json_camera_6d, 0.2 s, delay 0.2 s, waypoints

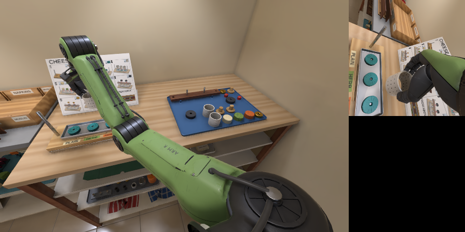R -355 -88 549, 9 59 81, -93 -24 27, 51, tips 16 12 124, 24 79 125, 7 79 125, -10 44 56. Base. Head -38 41. Camera 1352, 0 -75 -66
{"arm": {"position": [-0.355, -0.088, 0.549], "rotation": [-0.350, 0.775, -0.527, -0.933, -0.236, 0.273], "gripper": 0.051, "thumb": [0.016, 0.012, 0.124], "index": [0.024, 0.079, 0.125], "middle": [0.007, 0.079, 0.125], "ring": [-0.010, 0.044, 0.056]}, "base": [0.000, 0.000, 0.000], "head": [-0.661, 0.721]}

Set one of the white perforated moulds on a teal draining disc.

{"arm": {"position": [-0.448, -0.027, 0.529], "rotation": [-0.241, 0.799, -0.550, -0.970, -0.174, 0.173], "gripper": 0.038, "thumb": [0.016, 0.027, 0.122], "index": [0.023, 0.071, 0.124], "middle": [0.007, 0.071, 0.123], "ring": [-0.010, 0.043, 0.056]}, "base": [0.000, 0.000, 0.000], "head": [-0.658, 0.722]}
